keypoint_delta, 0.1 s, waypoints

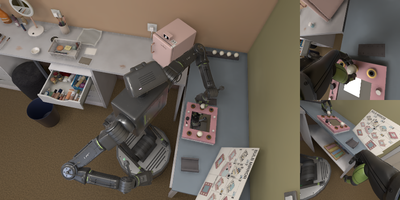R -27 1321 239, -2 96 27, 98 -3 18, 26, tips 15 18 124, 15 75 126, 6 43 74, -10 40 66, -21 39 59. L 386 1352 721, 18 93 -31, 46 -36 -81, 30, tips 16 -24 124, 24 -68 125, 7 -69 125, -10 -43 56, -22 -41 51. Base. Camera 1441, 0 87 49, 100 0 0

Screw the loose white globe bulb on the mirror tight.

R500500501495500498504499500t500500500i500500500m500500500r500500500l499500500 L485501486549495532504503517t500506500i500494500m500494500r500501502l501500500
